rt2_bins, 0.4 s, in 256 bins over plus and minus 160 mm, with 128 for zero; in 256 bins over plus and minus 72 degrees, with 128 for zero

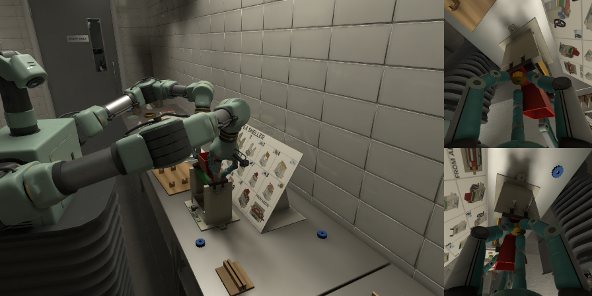R 543 57 195, -17 27 -95, -99 -5 16, 16, tips 0 -16 146, 17 1 145, -11 12 144. L 500 210 201, -10 -30 -95, 97 17 -16, 34, tips 0 25 147, 22 -13 147, -21 -13 146. Base. Camera 428 -771 618, 14 92 -37, 99 -16 -2

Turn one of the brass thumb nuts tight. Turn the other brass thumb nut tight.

0 127 128 128 128 127 87 233 128 129 126 125 130 127 127 125 128 128 128 128 128 128 128 194 128 128 128 128 128 128 128 128 128 128 128 128
